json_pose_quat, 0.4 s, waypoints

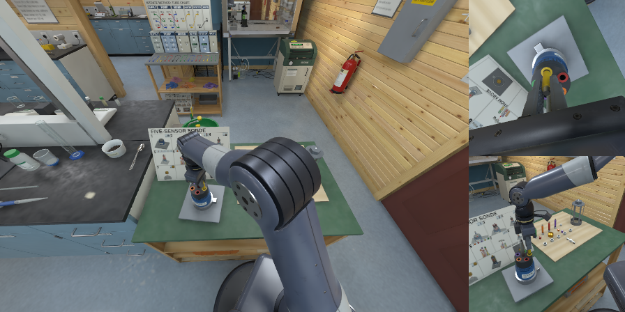R 228 499 210, 1 0 -100, -97 -23 -1, 13. Base. Head 33 49. Camera 6 197 775, 56 36 -75, 54 -84 0
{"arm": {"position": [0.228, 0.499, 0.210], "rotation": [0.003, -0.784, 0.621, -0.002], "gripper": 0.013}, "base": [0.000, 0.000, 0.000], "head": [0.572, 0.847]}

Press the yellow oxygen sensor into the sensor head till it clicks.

{"arm": {"position": [0.228, 0.499, 0.204], "rotation": [0.000, -0.787, 0.617, -0.005], "gripper": 0.000}, "base": [0.000, 0.000, -0.001], "head": [0.570, 0.847]}
